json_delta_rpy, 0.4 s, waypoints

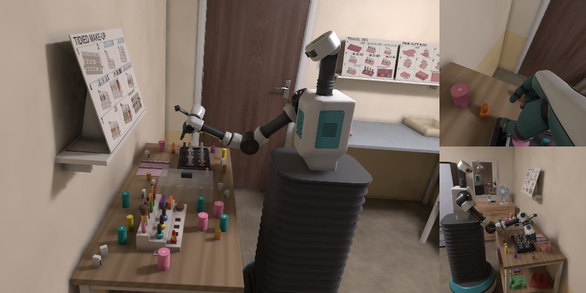R 601 -425 117, 35 -5 -94, -4 -100 3, 18, tips 15 24 125, 15 70 126, 7 44 74, -10 40 66, -22 39 60. Base. Camera 457 1195 751, -4 -92 -39, -100 1 8

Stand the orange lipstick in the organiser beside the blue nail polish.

{"arm": {"position": {"x": 49.9, "y": -16.6, "z": -22.2}, "rotation": {"roll": 2.4, "pitch": 5.7, "yaw": 18.7}, "thumb": {"thumb_x": 0.0, "thumb_y": 0.3, "thumb_z": 0.0}, "index": {"index_x": -0.1, "index_y": 0.0, "index_z": 0.0}, "middle": {"middle_x": -0.1, "middle_y": -0.3, "middle_z": -0.2}, "ring": {"ring_x": 0.0, "ring_y": -0.4, "ring_z": -0.1}, "little": {"little_x": 0.4, "little_y": -0.2, "little_z": -0.1}}, "base": {"forward": -0.1, "left": 0.0, "turn_left": 0.0}}
